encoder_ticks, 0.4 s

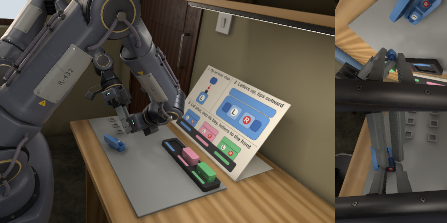R joints -18 40 -16 102 42 57 54, 426 -12 107, -19 68 -71, 97 26 -1, 15. L joints 26 36 43 121 -7 17 -27, 420 13 114, 18 -68 -71, 68 61 -42, 20. Torso joints 439. Base. Camera 131 -673 531, 49 76 -43, 87 -48 13
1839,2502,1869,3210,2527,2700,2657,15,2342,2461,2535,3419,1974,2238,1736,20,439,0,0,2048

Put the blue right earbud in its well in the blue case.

1842,2504,1870,3210,2527,2698,2653,10,2350,2387,2536,3395,1998,2334,1774,20,439,0,0,2048
